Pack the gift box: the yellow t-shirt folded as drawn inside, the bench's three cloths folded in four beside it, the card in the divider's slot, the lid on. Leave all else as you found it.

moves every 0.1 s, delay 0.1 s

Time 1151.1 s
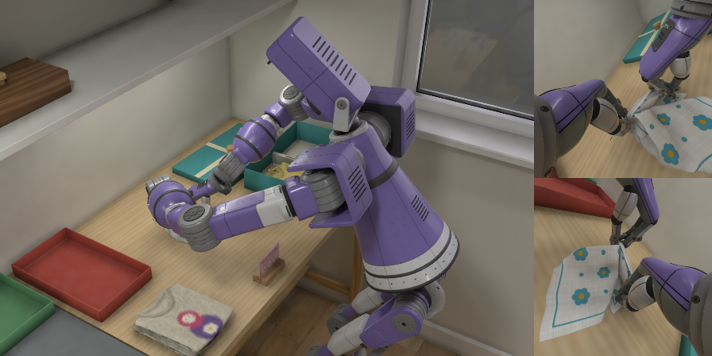C534 R447816671496600501401496511000t512546622i521544623m503548626r487547622e526732708 L423806658498600508526508404000t515464625i522449626m504449625r487453622e462746566

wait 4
R503501502
R505498503
R507494505
R509490506
R510489506
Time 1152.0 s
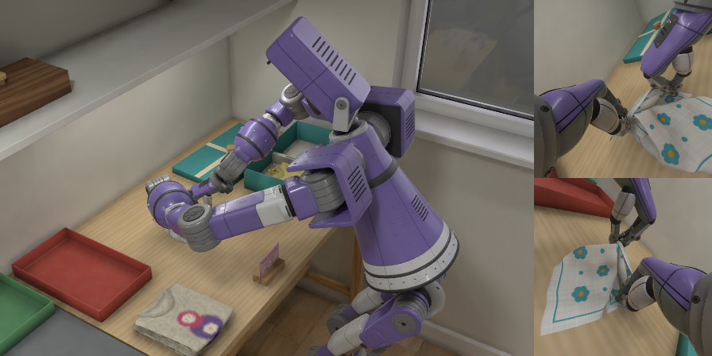C534 R449816671496600500401496511000t512546622i521544623m503548626r487547622e528732710 L423806658498600508527508404000t515464625i522449626m504449625r487453622e462746566

R509489506
R507491504
R505495503
Rt505510496i499497498m501498497r500504500
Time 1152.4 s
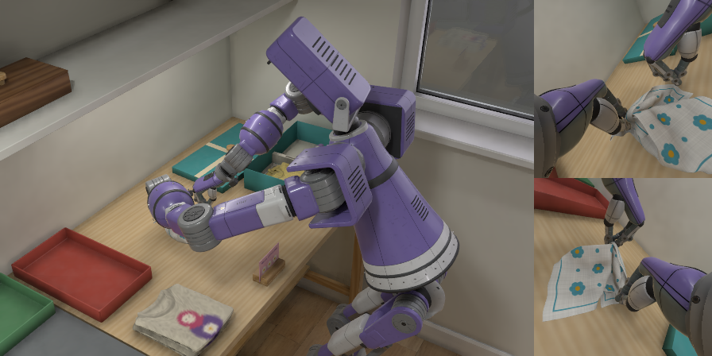C534 R453811674496600500401496511000t512546622i521544623m503548626r487547622e531729714 L423806658498600508527509404000t515464625i522449626m504449625r487453622e462746566

hold
R500500500t505511496
Rt505513494i500493497m501495497
Rt504504498i501497499m501497498
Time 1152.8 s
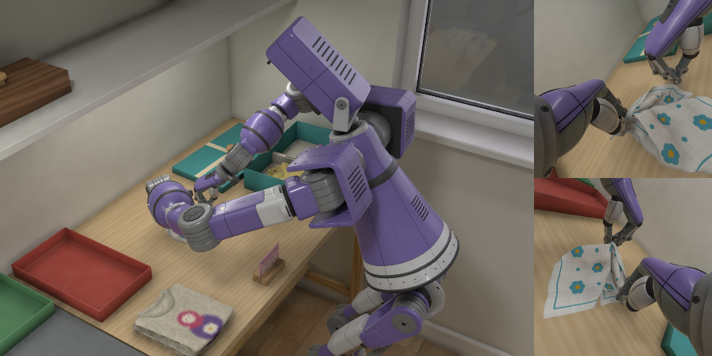C534 R453810674497600500401497511000t511547622i521547624m503551626r487550622e532728714 L423806658498600508527508404000t515464625i522449626m504449625r487453622e462746566

Rt502495501i502502501m500500499
Ri501503501
L499501499500499500500
Rt501497500 L497502498500498500500
Rm500499500 L495504497500497500500
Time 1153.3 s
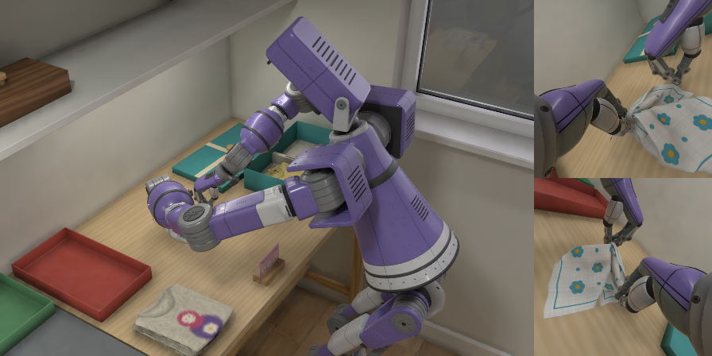C534 R453810674497600500401497511000t512544622i523549625m503551625r487550622e532728714 L423806658498600508527509404000t515464625i522449626m504449625r487453622e462746566

L494505497500497500500
L493506497500497500500
Rt501499501 L493505497500497500500
Rt501500501 L495504498
